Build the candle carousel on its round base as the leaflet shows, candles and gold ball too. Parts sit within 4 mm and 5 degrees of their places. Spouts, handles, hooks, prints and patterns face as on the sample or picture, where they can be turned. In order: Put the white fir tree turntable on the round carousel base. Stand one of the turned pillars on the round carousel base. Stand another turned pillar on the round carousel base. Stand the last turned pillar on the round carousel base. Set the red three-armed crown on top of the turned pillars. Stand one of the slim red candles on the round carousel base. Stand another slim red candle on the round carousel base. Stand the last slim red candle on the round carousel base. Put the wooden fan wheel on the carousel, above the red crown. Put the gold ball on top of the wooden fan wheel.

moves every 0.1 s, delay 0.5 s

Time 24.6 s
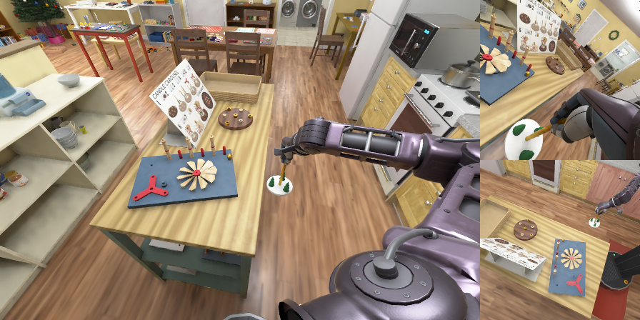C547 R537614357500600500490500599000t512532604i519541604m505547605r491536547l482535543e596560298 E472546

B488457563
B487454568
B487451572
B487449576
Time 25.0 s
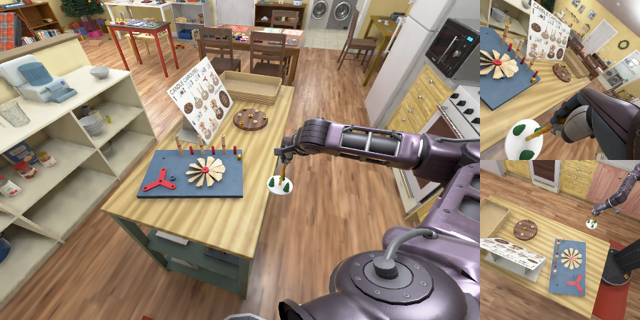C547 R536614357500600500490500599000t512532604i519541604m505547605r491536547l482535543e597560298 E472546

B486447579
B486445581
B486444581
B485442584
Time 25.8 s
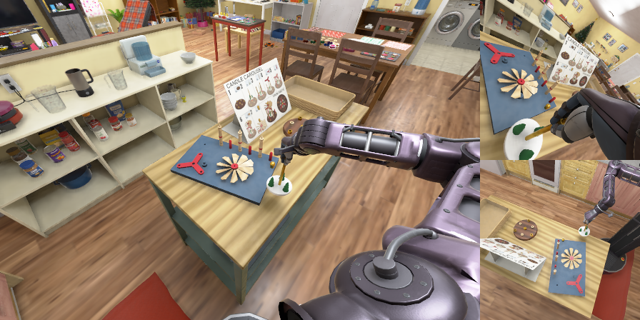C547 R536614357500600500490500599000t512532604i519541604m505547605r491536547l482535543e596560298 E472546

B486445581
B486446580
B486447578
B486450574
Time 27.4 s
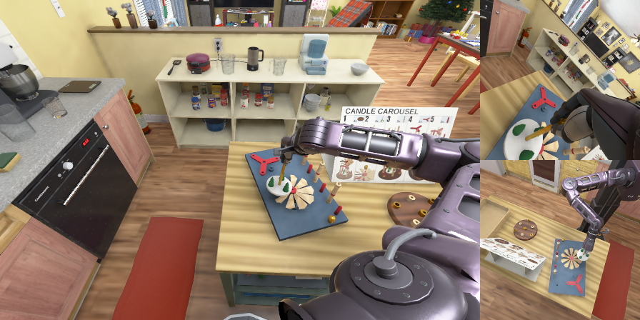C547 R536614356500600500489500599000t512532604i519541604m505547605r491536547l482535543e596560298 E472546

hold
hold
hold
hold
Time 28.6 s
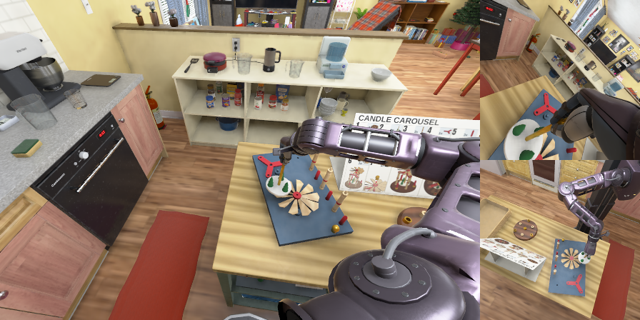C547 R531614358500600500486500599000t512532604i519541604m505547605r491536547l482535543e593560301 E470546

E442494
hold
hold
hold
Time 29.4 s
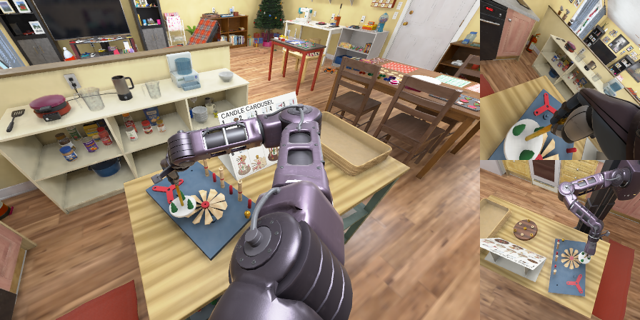C543 R449616350500600500430500571000t512532604i519541604m505547605r491536547l482535543e532562341 E434542

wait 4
R499499498
hold
hold
Re501506498
Re504553490
Re503566486
Re503570481
Re505554482
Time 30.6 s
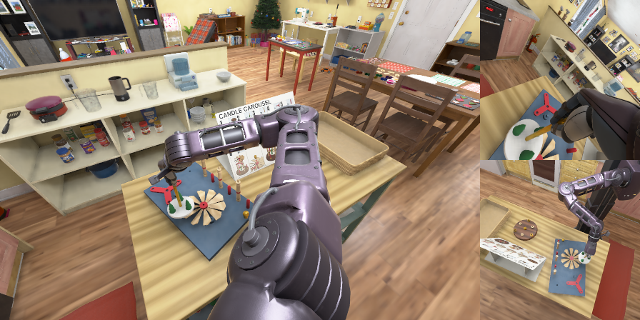C543 R448616349500600500429500571000t512532604i519541604m505547605r491536547l482535543e532562341 E434542

hold
hold
hold
R504498502e508489502
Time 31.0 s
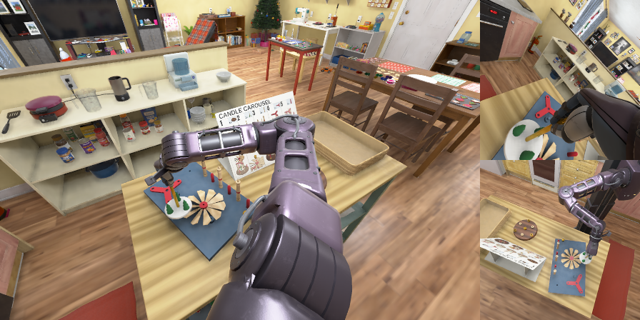C543 R447615348500600500428500570000t512532604i519541604m506547605r491536547l482535543e532579338 E434542

R513498505500501500500e518474504
R523499508500502500500e527464503
R530498509500503500500e530480495
R538497509500504500500e535502484
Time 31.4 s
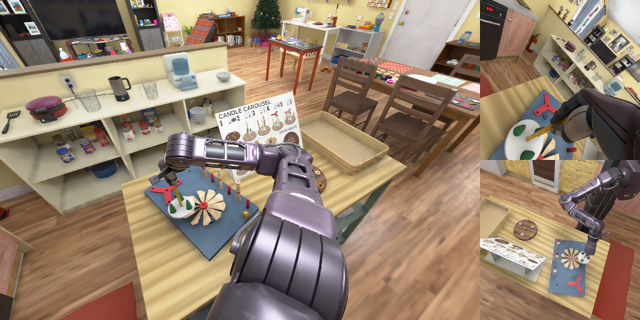C543 R449616349500600500430500571000t512532604i519541604m506547605r491536547l482535543e532585336 E434542

R546497510500505500500e540515475
R553497509500506500500e544515469
R557497506501506499500e542519463
R558497502501507499500e537525458
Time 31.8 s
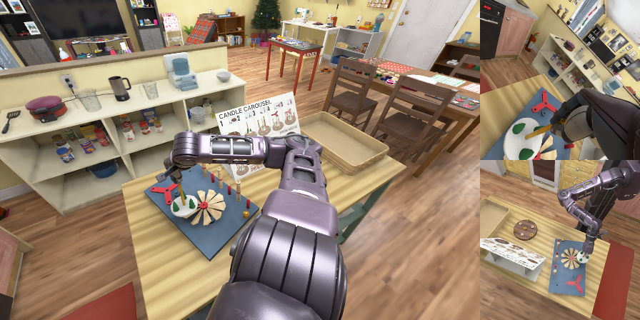C543 R455616352500600500431500572000t512532604i519541604m506547605r491536547l482535543e541575336 E434542

R558497498500507499500e533526454
R557498495500507499500e531520453
R556499492500507499500e529514452
R557500491500508499500e526509452
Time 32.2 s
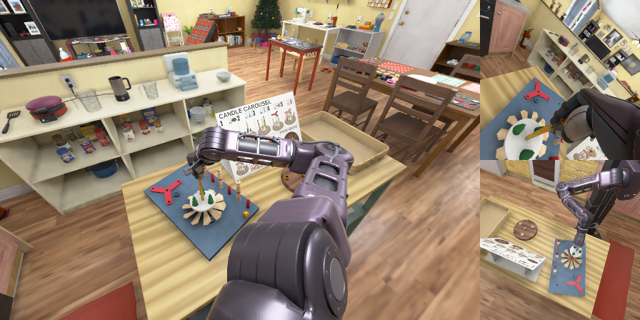C543 R474614356499600499436500577000t512532604i519541604m506547605r491536547l482535543e557582324 E434542

R556502493500508499500e523506452
R553505502500507500500e517503460
R546509515500507500500
R530513532499507499500
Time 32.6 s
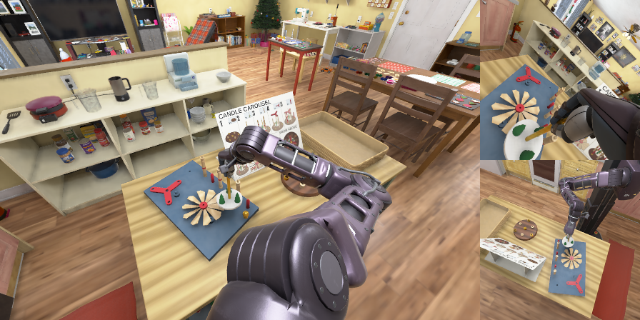C543 R497613356500600500443500582000t512532604i519541604m506547605r491536547l482535543e569590306 E434542

R511515546500507499500
R497514554500506499500
R491513554500506500500
R491509545501505500500
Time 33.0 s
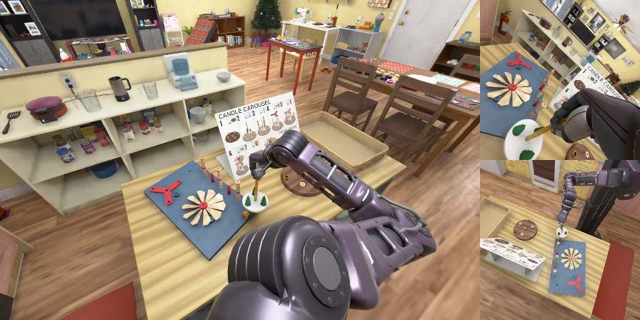C543 R519614356499600500452499588000t512532604i519541604m506547605r491536547l482535543e576592290 E434542

R493506535501504500500
R497503522
R499502513501501499500
hold
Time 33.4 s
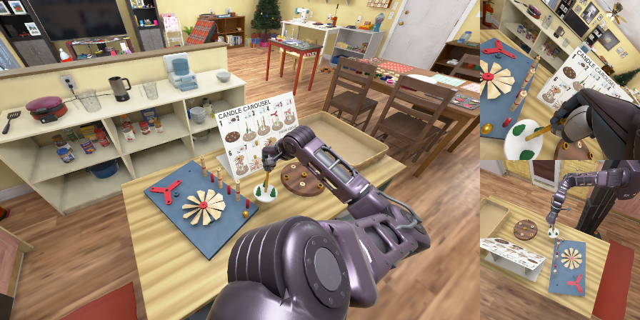C543 R524620374500600499460501592000t512532604i519541604m506547605r491536547l482535543e571591302 E434542

R499500501
R498499500
hold
hold
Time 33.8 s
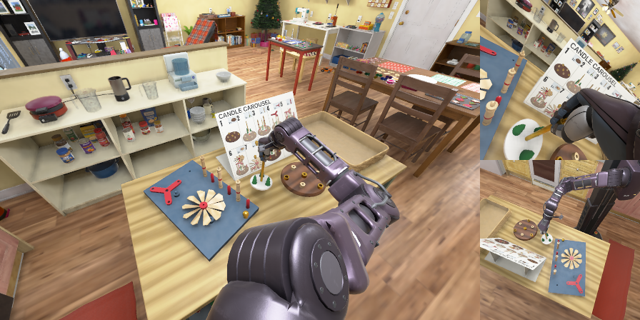C543 R523623386500600499464500593000t512532604i519541604m506547605r491536547l482535543e567590309 E434542

hold
hold
R498498499
hold
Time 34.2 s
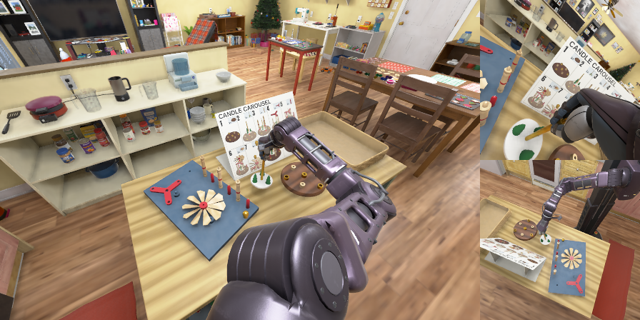C543 R523623387501600500465500594000t512532604i519541604m506547605r491536547l482535543e566590310 E434542

hold
hold
B497497500
B488489499
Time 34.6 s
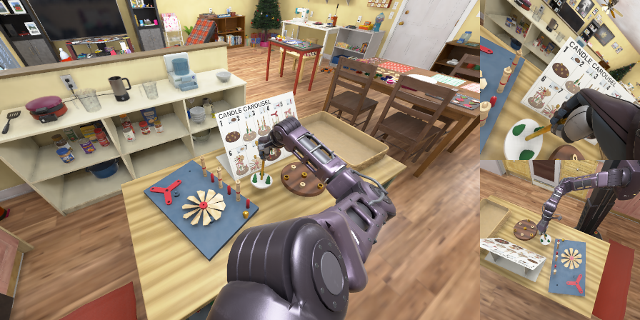C543 R523623388501600500465500594000t512532604i519541604m506547605r491536547l482535543e566590310 E434542

R500500500 B477478498
R504501501500500501500 B469470497
B468469497
B473475498
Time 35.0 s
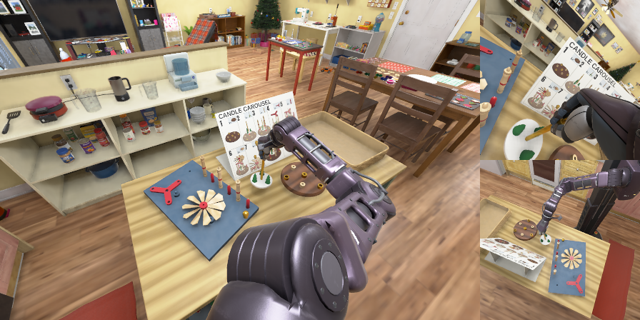C543 R523623388501600500465500594000t512532604i519541604m506547605r491536547l482535543e567590310 E434542

B484485499
hold
hold
hold
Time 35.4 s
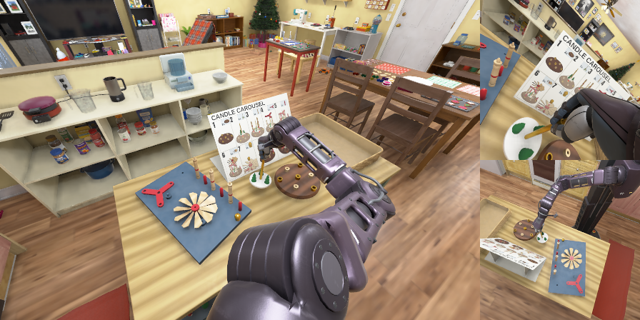C543 R523624388500600500465500594000t512532604i519541604m506547605r491536547l482535543e569590311 E434542

hold
hold
hold
hold
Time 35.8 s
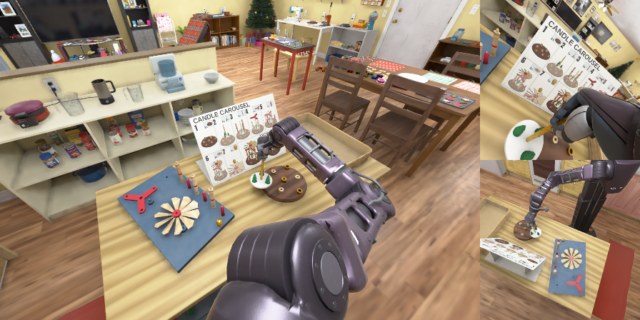C543 R521623387500600500464500593000t512532604i519541604m506547605r491536547l482535543e564590309 E434542

hold
hold
R499499499
hold
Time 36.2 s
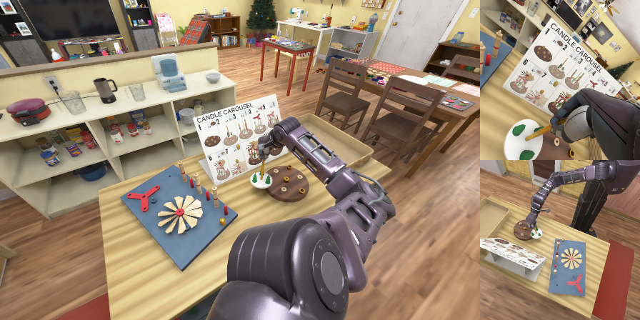C543 R523624388500600500465500594000t512532604i519541604m506547605r491536547l482535543e566590310 E434542

R502499501
R507498503500501500500
R516497507500503500500
R525497511500505500500
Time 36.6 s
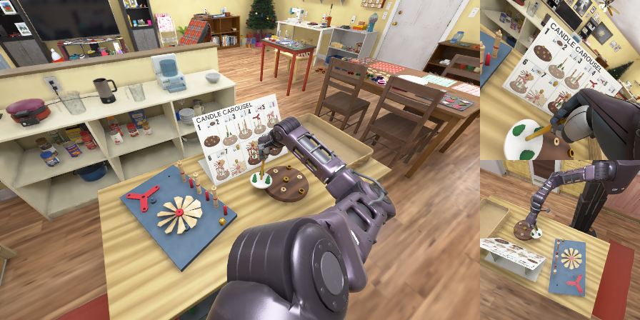C543 R523623388500600500465500594000t512532604i519541604m506547605r491536547l482535543e566590310 E434542

R534498515500506500500
R541500517500508500500
R542501518500509499500
R538503516500508499500
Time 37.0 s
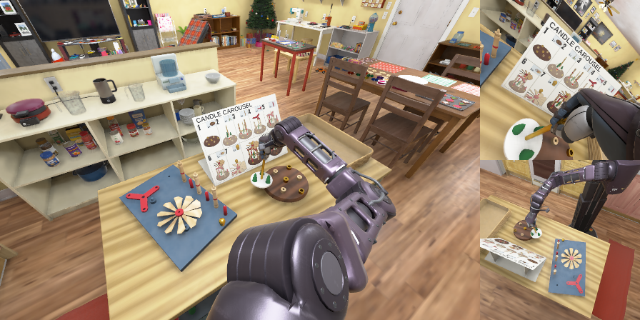C543 R526623389500600500466500594000t512532604i519541604m506547605r491536547l482535543e567590310 E434542

R530504513500506499500
R521506509500504499500
R513506505501503499500
R507506502501502500500
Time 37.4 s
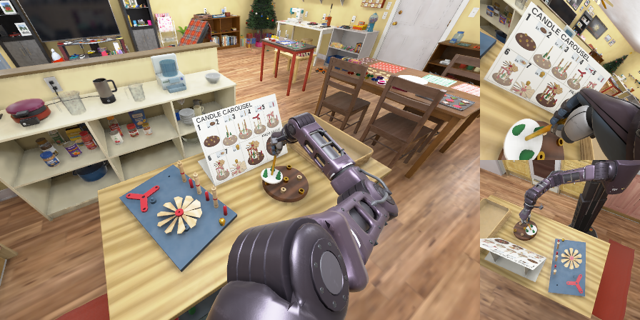C543 R539623395499600500474500597000t512532604i519541604m506547605r491536547l482535543e567589310 E434542

R503504500
R500502500
R499501500
hold
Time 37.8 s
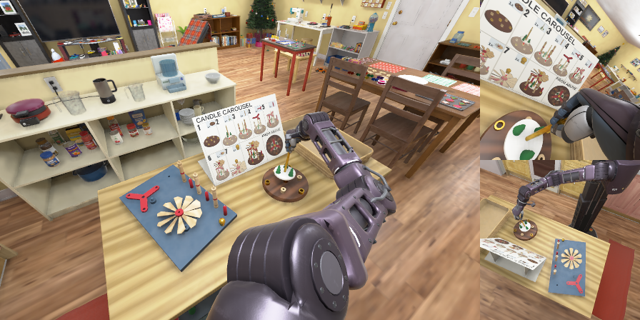C543 R552625400500600500482500598000t512532604i519541604m506547605r491536547l482535543e566588312 E434542

hold
hold
R499500498
R499502498500501500500
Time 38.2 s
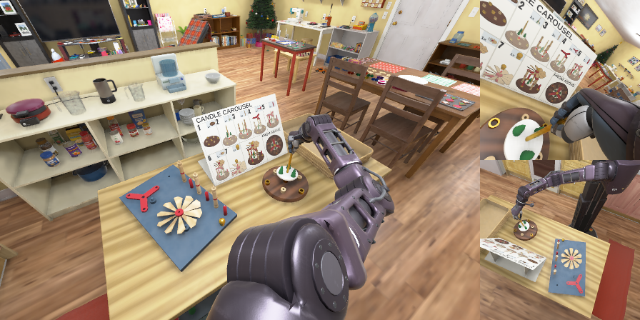C543 R553627401500600500483500599000t512532604i519541604m506547605r491536547l482535543e566588312 E434542

R500503497
R500504497
R500504497
R499504498
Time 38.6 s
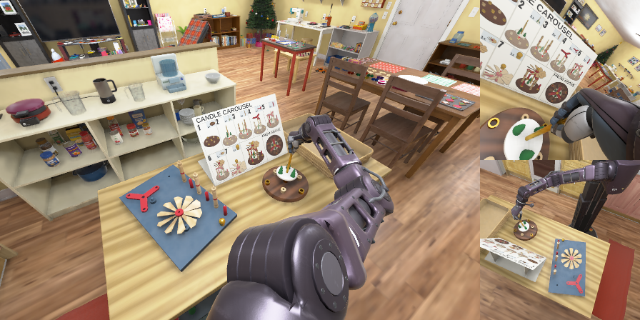C543 R553627401500600500483500599000t512532604i519541604m506547605r491536547l482535543e566588312 E434542

R499504499
R498504500
R498503499
R497503498
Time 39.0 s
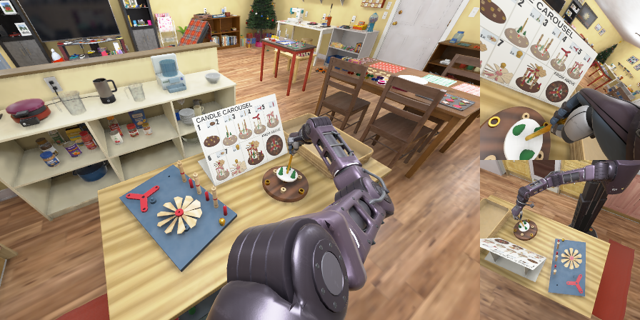C543 R553629400500600500484500599000t512532604i519541604m506547605r491536547l482535543e566589311 E434542

R497503496
R497503496
R497503497
R497503497
